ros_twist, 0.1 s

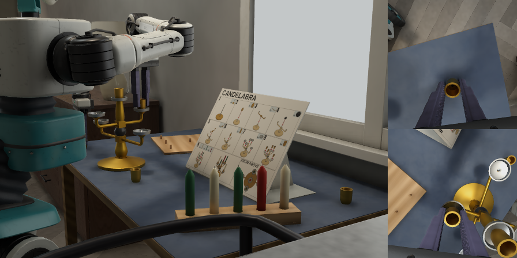R 490 43 199, 0 0 -100, -100 7 0, 30. L 489 349 28, 0 0 -100, 51 86 0, 29. Base. Camera -581 -980 401, 78 59 -19, 60 -80 0

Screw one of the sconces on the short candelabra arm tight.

right_twist: {linear: {x: 0.000, y: 0.000, z: 0.000}, angular: {x: 0.00, y: 0.00, z: 0.00}}
right_gripper: {position: 0.044}
left_twist: {linear: {x: 0.000, y: 0.000, z: 0.000}, angular: {x: 0.00, y: 0.00, z: 0.00}}
left_gripper: {position: 0.000}
cmd_vel: {linear: {x: 0.000, y: 0.000}, angular: {z: 0.00}}
